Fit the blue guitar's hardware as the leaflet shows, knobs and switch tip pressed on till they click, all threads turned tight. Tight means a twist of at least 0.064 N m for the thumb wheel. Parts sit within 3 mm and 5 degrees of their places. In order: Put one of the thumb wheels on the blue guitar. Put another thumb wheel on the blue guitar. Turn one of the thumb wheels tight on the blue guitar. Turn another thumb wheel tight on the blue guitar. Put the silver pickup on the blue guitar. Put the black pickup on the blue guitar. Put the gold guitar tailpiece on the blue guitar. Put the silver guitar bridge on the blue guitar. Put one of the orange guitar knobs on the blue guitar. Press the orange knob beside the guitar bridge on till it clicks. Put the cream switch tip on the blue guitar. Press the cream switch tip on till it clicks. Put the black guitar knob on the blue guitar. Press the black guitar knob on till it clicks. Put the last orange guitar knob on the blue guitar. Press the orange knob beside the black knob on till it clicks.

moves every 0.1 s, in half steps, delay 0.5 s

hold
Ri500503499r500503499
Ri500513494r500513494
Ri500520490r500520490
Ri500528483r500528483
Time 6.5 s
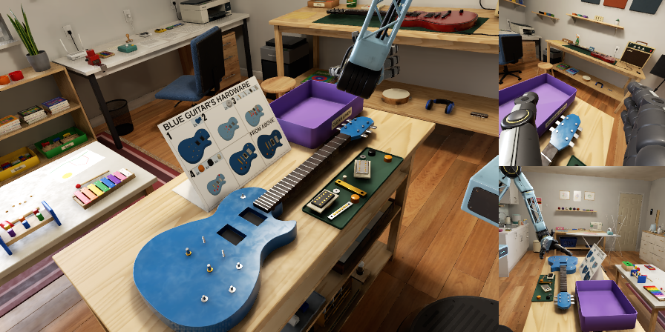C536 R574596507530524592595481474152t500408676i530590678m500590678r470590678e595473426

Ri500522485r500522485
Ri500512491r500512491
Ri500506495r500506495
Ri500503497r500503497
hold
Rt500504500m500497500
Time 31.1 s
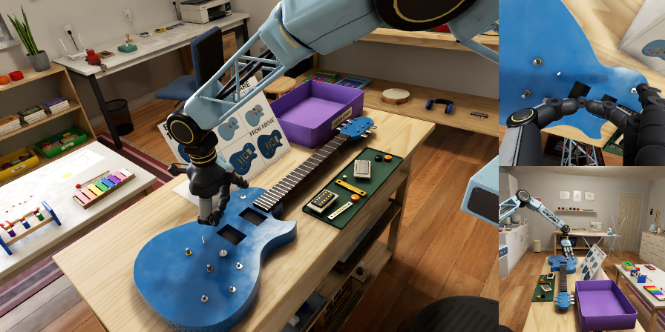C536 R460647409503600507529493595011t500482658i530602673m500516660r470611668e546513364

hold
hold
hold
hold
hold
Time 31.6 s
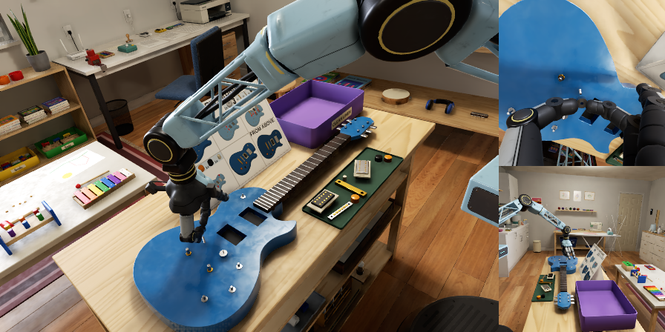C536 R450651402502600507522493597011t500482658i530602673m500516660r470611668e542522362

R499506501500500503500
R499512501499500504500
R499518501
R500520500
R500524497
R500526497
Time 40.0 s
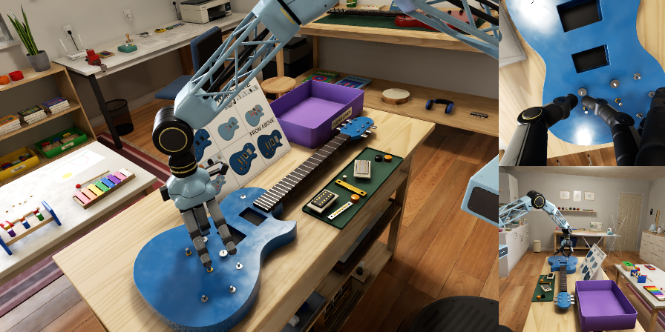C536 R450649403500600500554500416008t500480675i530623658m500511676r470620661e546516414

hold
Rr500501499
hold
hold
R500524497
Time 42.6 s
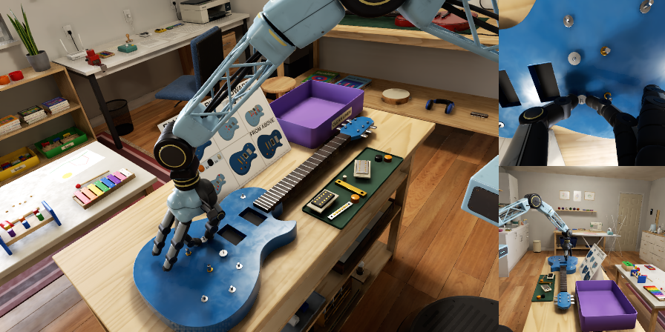C536 R449658403500600500414500449011t500482675i530612668m500517677r470613666e541518396

R500506497500600500500r500495502
R500506497500602500500e496516451
R500506497500602500500t500513495m500479491r500497501
R500506497500600500500i500499500m500480491r500496502
R500506497499598501500m500480492
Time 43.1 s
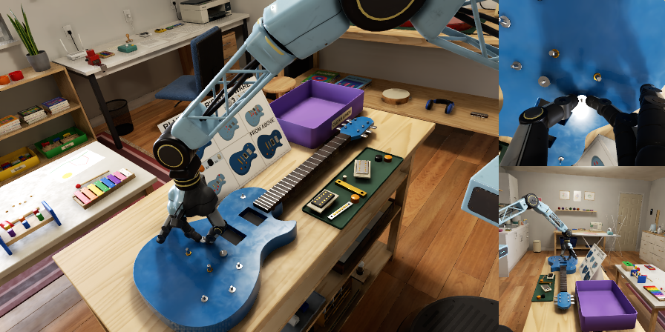C536 R450658402500600500407500537011t500482675i530608670m500517677r470602673e540519385

R500506497499598501500i500498501
R500506497500598500500i500495503e496522453
R500506497500598500500
R500506497500598500500
R500506500500598500500
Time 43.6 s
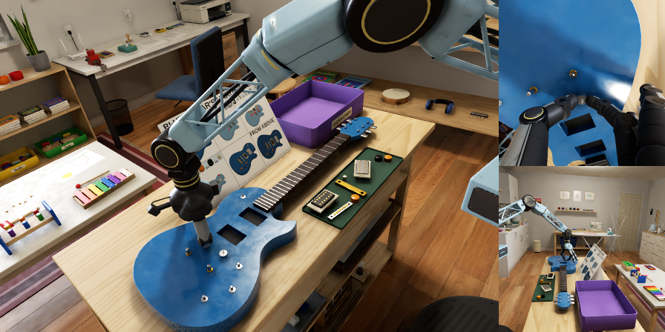C536 R450658402500600500471500596011t500482675i530607671m500517677r470596676e539522373

R500506500500596500500t500512496m500481492
R501506499500594500500t500511496i500499500m500482493e499528462
R501506499500594500500
R501508499500594500500i500498500e499552436
R501508499500588500500t500510496i500497501m500483493e496572422
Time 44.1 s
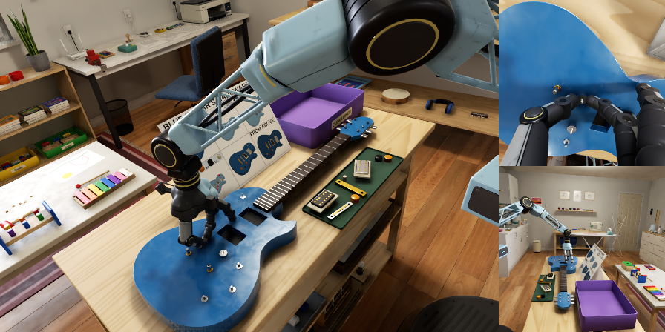C536 R450658402500600500555500584011t500482675i530602674m500517678r470594677e539527364

R500506497501556499500i500496502e497558443
R501506499i500495502
R503506500500504500500t500512496m500481492
R501506499i500498501
Rt500512495m500480492
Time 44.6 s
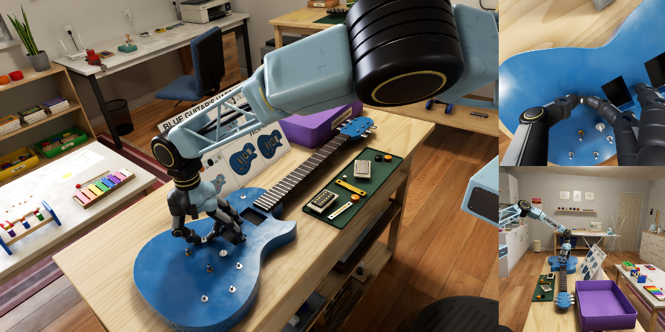C536 R450658402500600500599500515012t500482675i530600674m500517678r470594677e539534353

R501504499
R501500499t500509497m500485495
Rt500503499m500495498
R500500500t500499500m500501500
R500492500
R501484501500494500500
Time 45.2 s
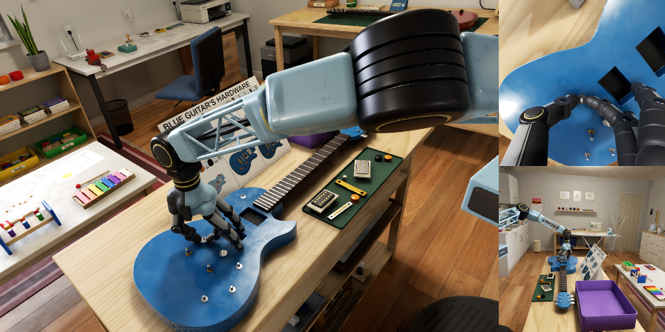C536 R449658402500600500600500498011t500482675i530595676m500517677r470594677e538541346

R501484501500464500500e501486507
R501494501499430499500t500499500i500510495r500510495e501484516
R500500500499414499500i500517491r500517491
R500498500500410500500t500498500i500519489m500501500r500519489
R500498500500410500500i500516489r500516489
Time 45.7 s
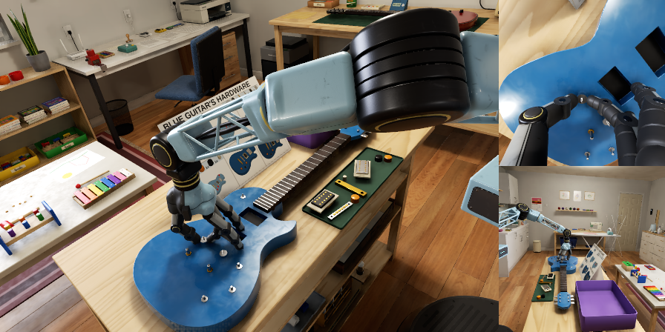C536 R449657402500600500600500498014t500481675i530595676m500519678r470594677e539540346

R501498501500410500500i500513490r500513490e501478521
R500500500500408500500i500510492r500510492
R501500499500408500500r500507494
R499498501500408500500i500503497
R501498501500408500500e503478528
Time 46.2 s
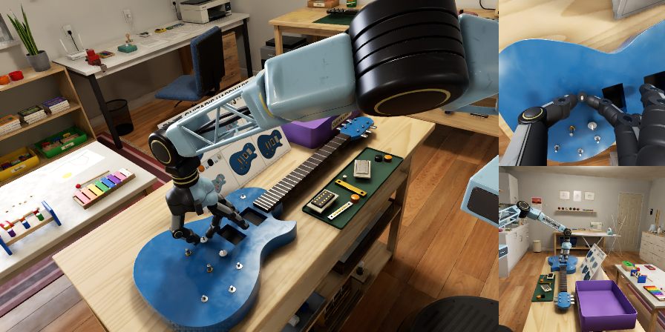C536 R450656402500600500585500552014t500480675i530610669m500518678r470609669e539535350

R501498501500406500500
R503498500500406500500i500501499
R500500503500406500500
R500500500500406500500e501484533
R500500500500404500500
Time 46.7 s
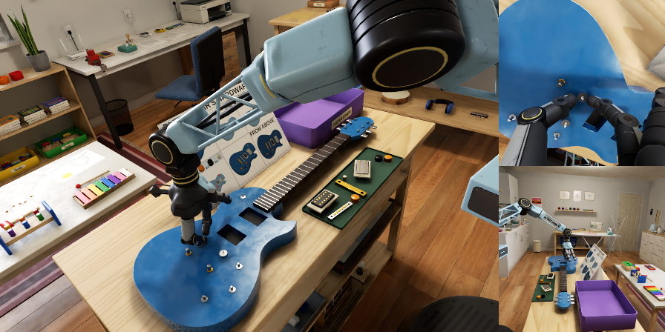C536 R450656402500600500519500598016t500479675i530624658m500519678r470624658e539529357

R500498500500404500500t500500501
R501498501500404500500
R501498501500404500500t500502500m500498500e501486535
R501500499501404499500t500507498i500498502m500489497r500498502
R499498499501404499500t500502500i500501500m500499500r500501500
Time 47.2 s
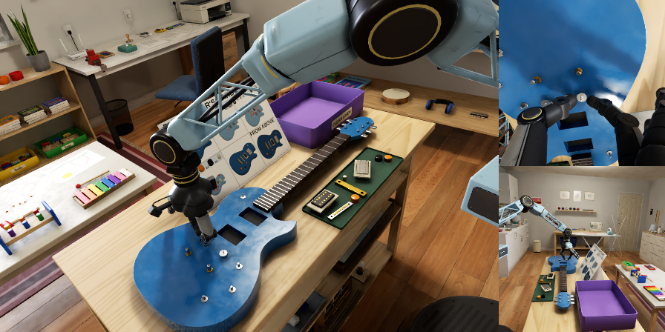C536 R450656402500600500438500578016t500479675i530625657m500519678r470624657e540524366

R501500501500402500500t500504499i500499501m500495499r500500501
R500500503499400499500t500498501i500500499m500504502r500500499
R501500501499400499500e503494542
R500498500500398500500t500498501i500504496m500503501r500501499
R501500499500398500500i500505496
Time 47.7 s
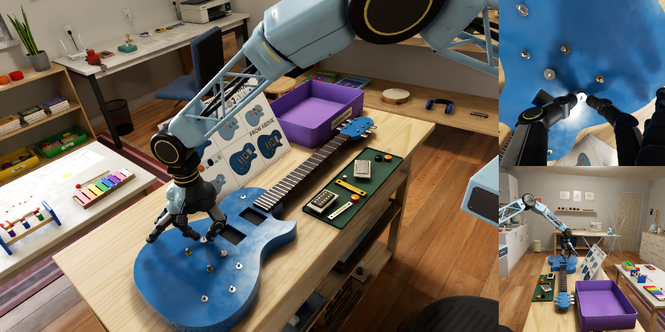C536 R450656402500600500400500502012t500481675i530624657m500516677r470624657e541520375

R500498500500400500500
R499500501500400500500
R500500500500400500500i500501499e503498540
R501500501500400500500
R500500500500400500500
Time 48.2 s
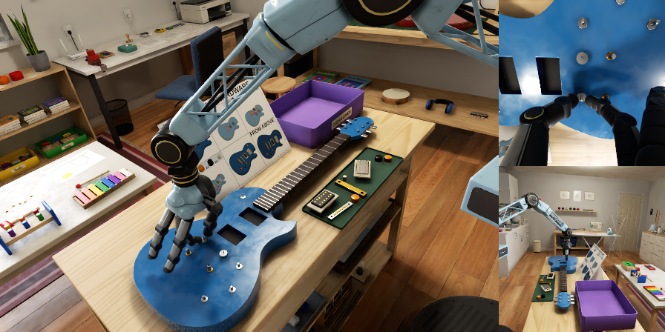C536 R450656402500600500437500422011t500482676i530620661m500516678r470624657e541517387

R501500501500398500500
R500498500500398500500
R501498499500400500500e503508540
R500506500500416500500
R501520501500452500500
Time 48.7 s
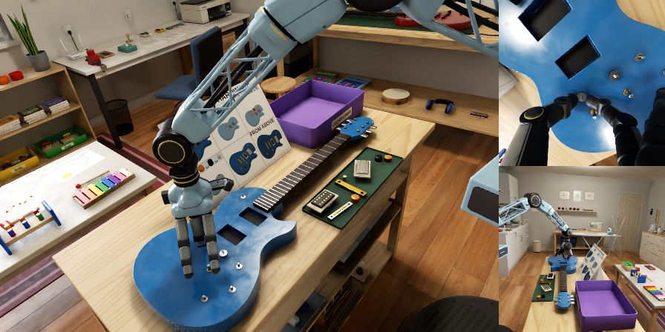C536 R450655402500600500523500403012t500481676i530625657m500517678r470625657e542517398

R501526501500500500500
R501518499500552500500
R501510499500588500500
R501510501499602499500t500502499m500497499e493498453
R501510501499604499500t500506498i500497502m500492497r500497503
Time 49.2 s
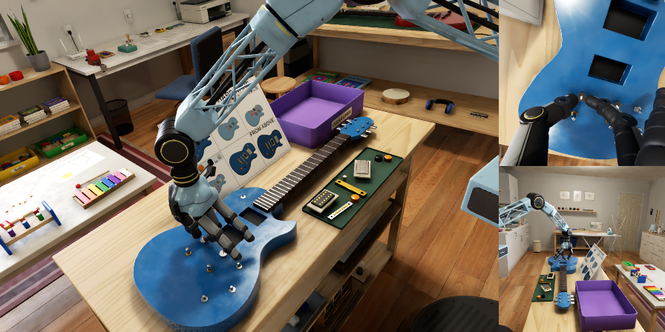C536 R450656402500600500590500456012t500481676i530625657m500517678r470625657e543519409

R503510500499604499500t500509497i500493506m500486495r500493506
R503510500500604500500t500513495i500493506m500479491r500493506
R503510500500604500500t500515494i500492506m500476490r500492506
R504508499499604499500i500492506m500477490r500492506e494506452
R504508499499602499500i500492506r500492506e494506452
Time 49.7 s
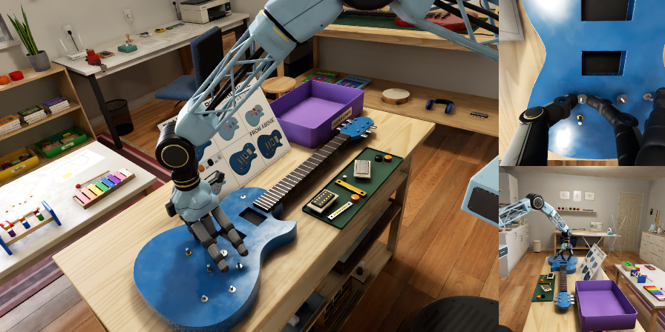C536 R449658402500600500563500422014t500481676i530625657m500518678r470625657e542519404

R504508499500602500500t500513495i500492505m500479491r500492505e494508452
R503508497500604500500t500511496i500492505m500482493r500492505e496508453
R503508497499604501500t500508498m500487496r500493504e493512453
R501510499499604501500t500505499i500496502m500491497r500495503e494512455
R503510497499604501500t500503499i500501499m500494498r500501499e493516453
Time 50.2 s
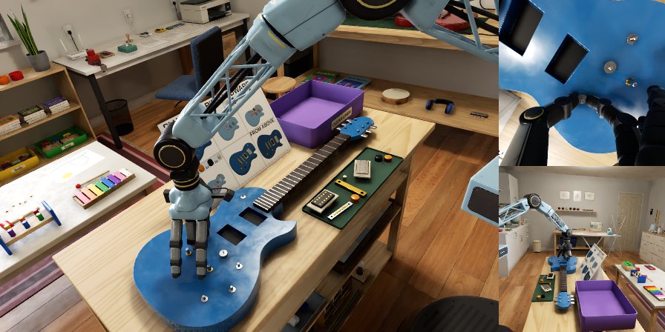C536 R449658402500600500477500403011t500483675i530614665m500517677r470615665e541519393

R501510496499604499500i500505497r500505497
R501510496500602500500i500506496r500506496
R500510497499600501500i500505497r500506497
R500510497499600501500i500504497m500493498r500505497
R500510497499600501500i500504497r500504497e497522455
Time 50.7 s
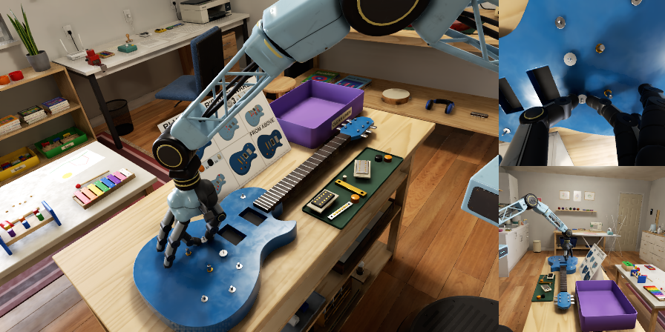C536 R450658403500600500409500458012t500482675i530605672m500517678r470604672e540520381

R499510496501600501500i500504497
R499510496501600501500r500503498
R497510497500600500500i500502499
R499510499499598501500
R499510499501598501500e497526460
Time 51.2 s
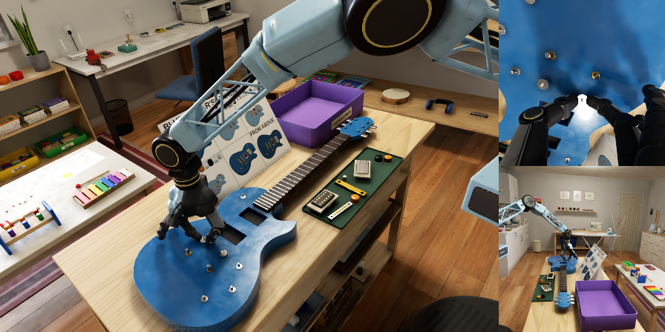C536 R450658403500600500411500545012t500482675i530610668m500518678r470612667e539523371

R499510499501596501500e496530459
R499510499500596500500e497538455
R499510499500596500500e497538458
R499510499501596501500e497534463
R497510500501594501500e497532469
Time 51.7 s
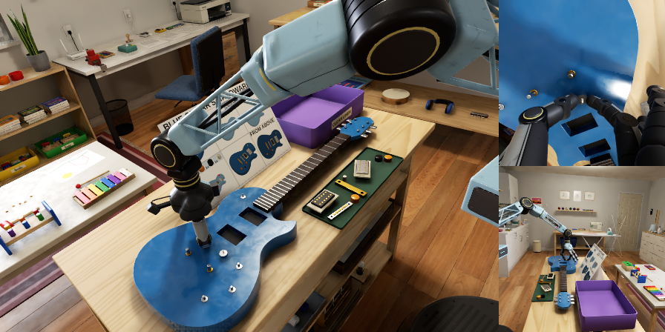C536 R450658402500600500477500597012t500482675i530615665m500518678r470615665e539528362

R500510500500592500500e499530473
R500510500500592500500e497534472
R501510501500592500500e497558455
R501510501500590500500e497578443
R500510500501562499500e499558462
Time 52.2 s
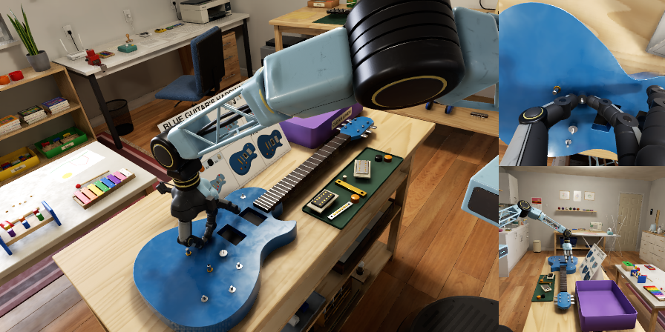C536 R450658402500600500557500582012t500482675i530615665m500518678r470615665e538535352

R500510500501528499500e499528484
hold
hold
R500496503500502500500i500501500m500494498
R500484503500496500500t500502500m500498500
